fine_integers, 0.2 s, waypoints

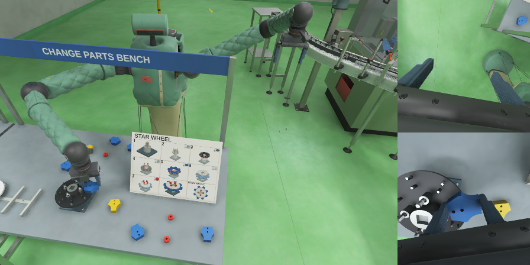R 894 -145 87, 0 0 -100, -30 96 0, 57. L 418 739 514, 0 0 -100, 0 -100 0, 110. Base. Camera 1503 354 970, -75 -2 -66, -5 100 3
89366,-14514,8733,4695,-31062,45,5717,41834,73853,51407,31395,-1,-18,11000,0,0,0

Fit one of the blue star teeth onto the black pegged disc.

89416,-14472,8695,4692,-31063,44,7018,41847,73868,51391,31389,-2,-23,11000,-1,0,1
